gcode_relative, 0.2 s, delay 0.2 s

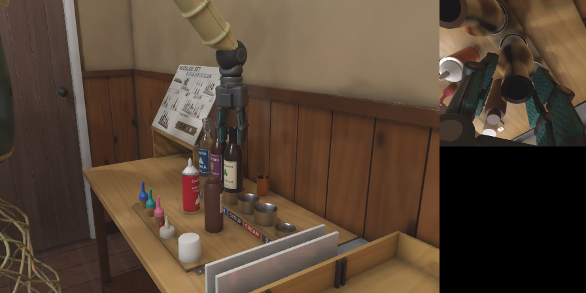R 787 -338 234, 0 0 -100, 70 -71 0, 46. Camera 364 -1266 481, 37 89 -26, 92 -38 -1

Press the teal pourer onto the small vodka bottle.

G91 G1 X-32.7 Y-9.5 Z-1.5 A0.1 B-0.1 C2.3 S47.6
